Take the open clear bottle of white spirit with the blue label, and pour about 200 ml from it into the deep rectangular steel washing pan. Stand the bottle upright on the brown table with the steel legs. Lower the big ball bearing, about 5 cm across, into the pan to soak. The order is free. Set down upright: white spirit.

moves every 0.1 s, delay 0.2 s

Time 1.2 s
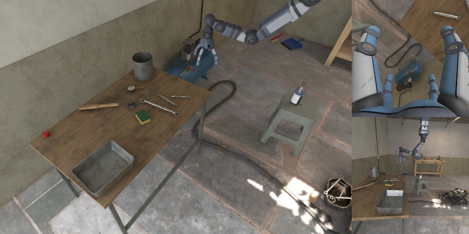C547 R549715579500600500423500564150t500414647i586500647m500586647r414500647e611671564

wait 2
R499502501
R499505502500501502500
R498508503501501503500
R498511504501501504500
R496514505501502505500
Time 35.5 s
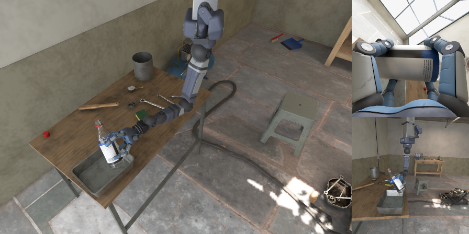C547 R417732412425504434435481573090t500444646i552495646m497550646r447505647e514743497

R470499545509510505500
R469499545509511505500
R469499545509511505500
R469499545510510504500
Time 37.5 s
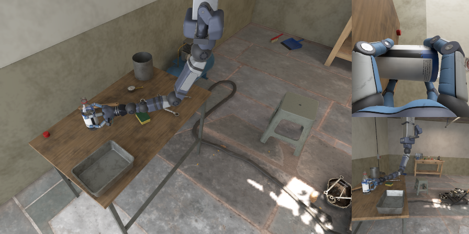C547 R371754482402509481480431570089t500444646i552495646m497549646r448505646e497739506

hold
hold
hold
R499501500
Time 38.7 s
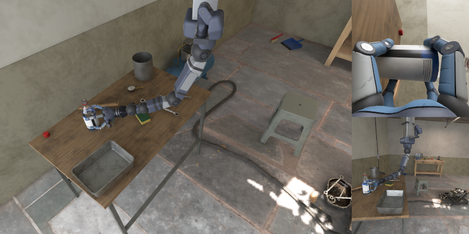C547 R371756482402509481481431570089t500444646i552495646m497549646r448505646e496739506

Rt500517498i479505496m503476495
hold
hold
hold
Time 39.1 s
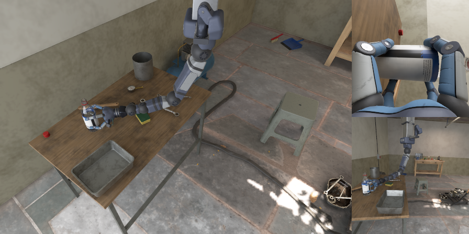C547 R370756482402509481481431570089t500444646i552495646m497549646r448505646e496739506

hold
R500499500
R501493500
R501485499
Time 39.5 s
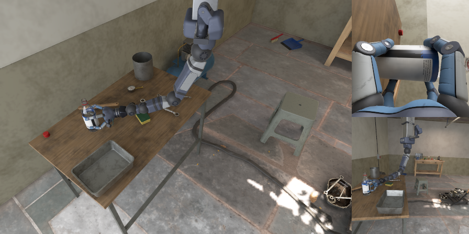C547 R370756482402508481481431570089t500444646i552495646m497549646r448505646e496739506

R500471499500500500500
R500460497499500500500
R505454489497498500500
R512456480495496499500
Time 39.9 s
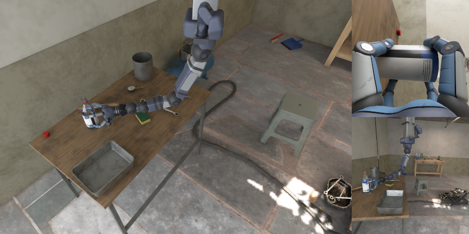C547 R371751482402509481480431570089t500444646i551495646m496549646r448505646e498739506

R519467469492494499500
R524480461490493499500
R527491456489492498500
R527496455489492498500
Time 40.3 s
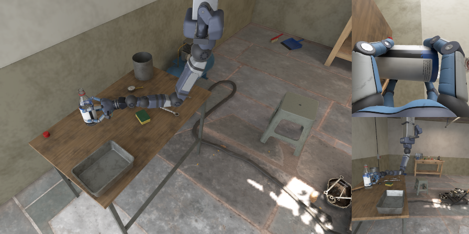C547 R377733472404509474474438574089t500444646i551495646m496549646r448505646e502741504

R527499456489491497500
R527499455489491497500
R527499456489491496500
R527499455489491496500
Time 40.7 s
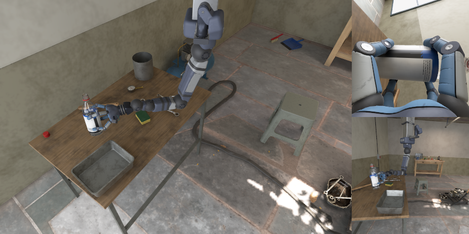C547 R389732452408508461463452579089t500444646i551495646m496549646r448505646e507742501

R528500455489490496500
R528499455490490495500
R527499456490490494500
R526499455490490494500
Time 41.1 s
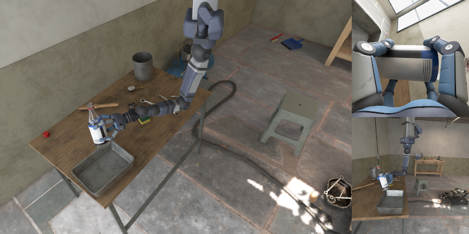C547 R401732433415506448449468580089t500444646i551495646m496549646r448505646e511743499

R527500455490490494500
R528501456489491493500
R528504457489491492500
R528508457488491491500
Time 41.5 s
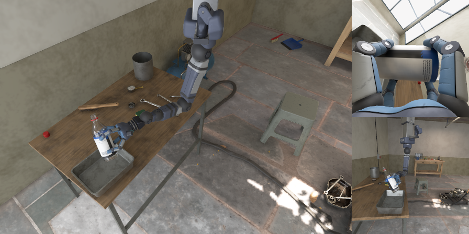C547 R413732414423505436436484575089t500444646i551495646m496549646r448505646e512743495

R528512459488491489500
R528515461487491488500
R527518463487492488500i481506497m504476495r526493495
R526519466488492487500
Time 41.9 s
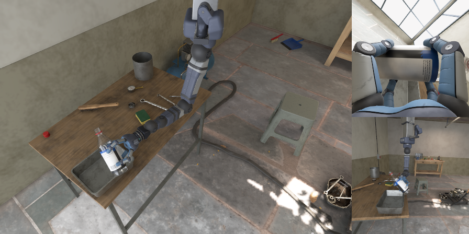C547 R426736396433503426427507568089t500444646i551495646m496549646r448505646e513742490

R523518471489493487500
R519515476489495488500
R514511482491496489500
R509507487492497489500
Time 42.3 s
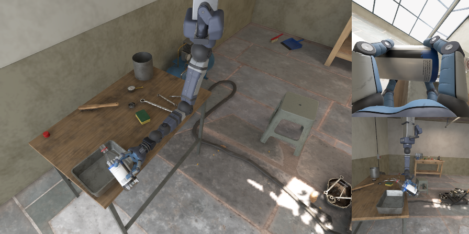C547 R435743383440501420424529557089t500444646i551495646m496549646r448505646e513741487

R505504492493498490500
R503504495494499492500
R502503497495499493500
R501501498496499493500t500518498i480505497r526495495
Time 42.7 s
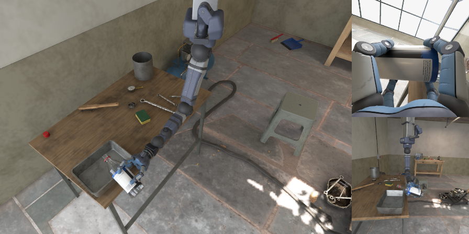C547 R440747377444500417428549549089t500444646i551495646m496549646r448505646e513739484

R501500498496500493500
R500500499496500494500
R500500499496500494500
R499500500496500494500
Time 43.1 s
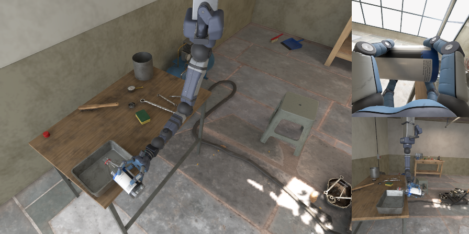C547 R441748376445500417432558545088t500445646i551495646m497549646r448506646e513739483

R500500500496500494500
R500500500496500495500
R500500500497500495500
R500500499497500495500
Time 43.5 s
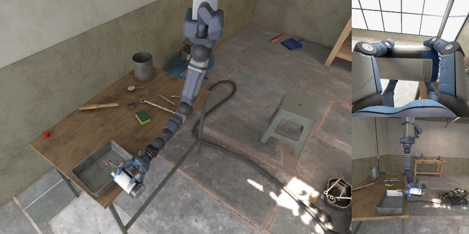C547 R441749376445500417438567541088t500445646i551495646m497549646r448506646e513739483

R500500499497500497500
R500500499498500498500
hold
hold
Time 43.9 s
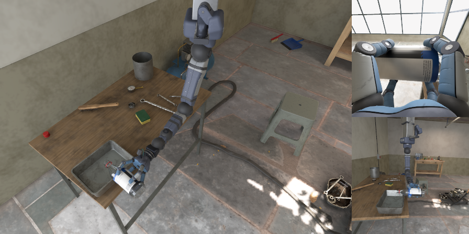C547 R441749376445500417442572538088t500445646i551495646m496549646r448506646e513739483

hold
hold
hold
hold
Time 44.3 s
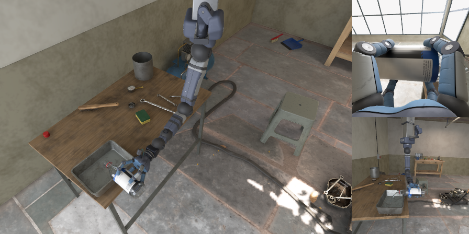C547 R441749376445500417443573538088t500445646i551495646m496549646r448506646e513739483

hold
hold
hold
hold
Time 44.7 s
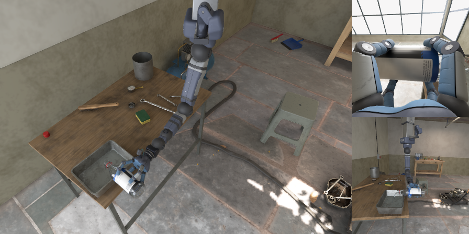C547 R441749376445500417443573538088t500445646i551495646m496549646r448506646e513739483

hold
hold
hold
hold
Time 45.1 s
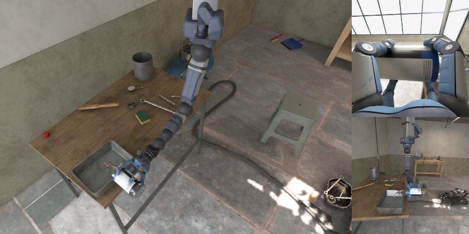C547 R441749376445500417443573538088t500445646i551495646m496549646r448506646e513739483

hold
hold
hold
hold
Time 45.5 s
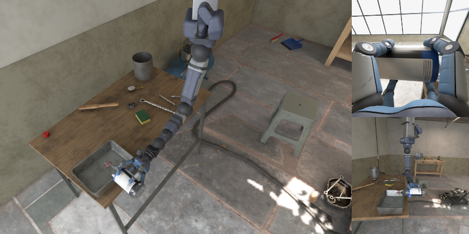C547 R441749376445500417443573538088t500445646i551495646m496549646r448506646e513739483

hold
R499499500502500502500
R499498500503500504500
R500498500505500508500
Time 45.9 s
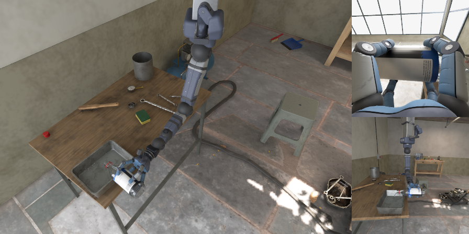C547 R441749376445500417443573538088t500445646i551495646m496549646r448506646e513739483

R500498500507500511500
R500498500509500513500
R499497500511500515500
R497496504511501516500
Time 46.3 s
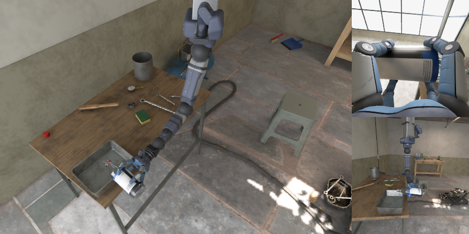C547 R441748376445500417434561544088t500445646i551495646m497549646r448506646e513739483

R493493509511502515500
R488489518511504514500
R483485525511505514500
R479483530511506513500
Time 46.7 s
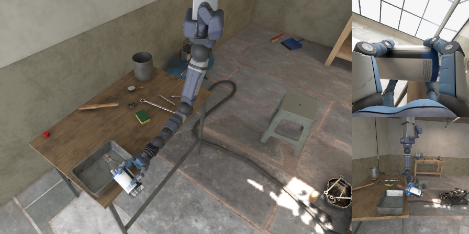C547 R440747378443501418424540552088t500445646i551495646m497549646r448506646e513740485

R478482533511506513500
R478482533511507513500
R477483534512507512500
R475483536512508511500
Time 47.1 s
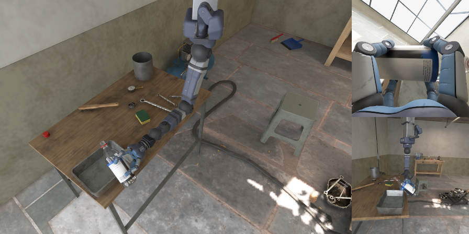C547 R430740392436502423424511564088t500445646i551495646m497549646r448506646e514742492

R473485539512509511500
R473488541511509510500
R472490542511509509500
R471494544510510507500
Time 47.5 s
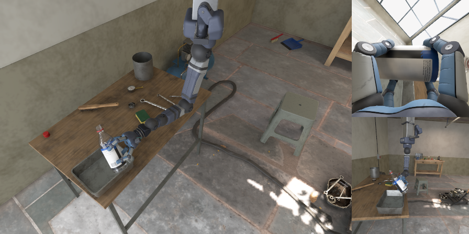C547 R419733408427504432432486572088t500445646i551495646m497549646r448506646e514743496

R471497544509510506500
R471499544509510505500
R470499544509510505500
R470499543508510504500
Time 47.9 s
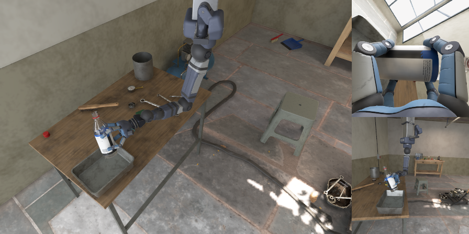C547 R407731427418505444445468577088t500445646i551495646m497549646r448506646e512744500

R470499543508510504500
R471499544509510503500
R471499544510509503500
R470499544510509503500
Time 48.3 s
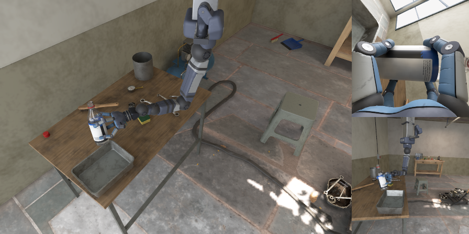C547 R396731444411506455457456579088t500445646i551495646m497549646r448506646e510743501

R470500544509509503500
R471502543509509502500
R472507542509509501500
R475518537508508501500
